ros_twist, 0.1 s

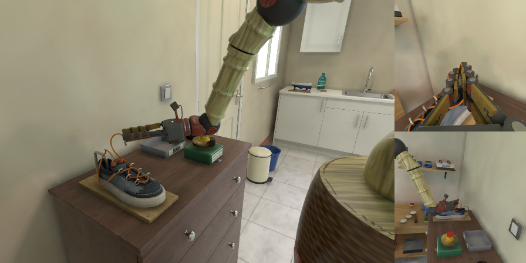R 706 -222 185, 91 40 -10, 40 -92 -1, 4. Base. Camera 354 389 440, 18 -92 -33, -98 -20 1

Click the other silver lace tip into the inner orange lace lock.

twist: {linear: {x: 0.033, y: 0.061, z: -0.100}, angular: {x: 0.02, y: -0.03, z: -0.03}}
gripper: {position: 0.000}
cmd_vel: {linear: {x: 0.000, y: 0.000}, angular: {z: 0.00}}
